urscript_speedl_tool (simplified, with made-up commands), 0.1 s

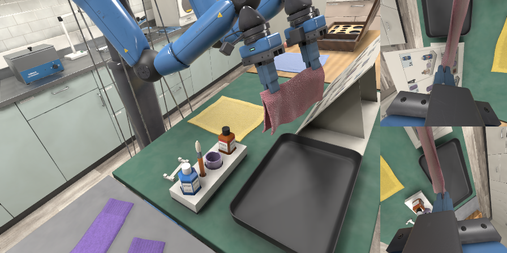R 168 273 534, 23 92 -31, 53 -39 -75, 4. L 316 274 641, 22 92 -31, -54 39 75, 4. Base. Camera 507, -9 56 83, 99 15 0

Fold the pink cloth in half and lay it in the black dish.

right: speedl(in_tool([-0.210, 0.118, 0.002, -0.15, 0.10, -0.18]), a=5)
right: rq_move(250)
left: speedl(in_tool([0.211, -0.088, -0.009, 0.17, -0.10, -0.19]), a=5)
left: rq_move(247)
set_base([0.000, 0.000, 0.00])
